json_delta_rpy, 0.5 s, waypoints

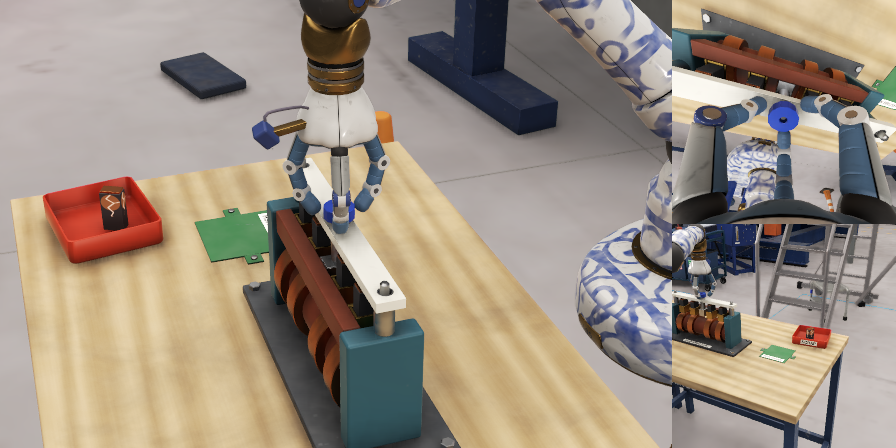R 575 46 223, -1 0 -100, -23 -97 0, 45, tips 0 -31 146, 27 15 147, -26 15 146. Camera 897 1100 832, -25 -83 -50, -95 30 -1

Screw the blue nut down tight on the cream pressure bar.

{"arm": {"rotation": {"roll": 0.2, "pitch": -0.1, "yaw": 64.8}, "thumb": {"thumb_x": 0.0, "thumb_y": 0.5, "thumb_z": 0.0}, "index": {"index_x": 0.1, "index_y": -0.1, "index_z": 0.1}, "middle": {"middle_x": 0.2, "middle_y": -0.3, "middle_z": -0.4}}}
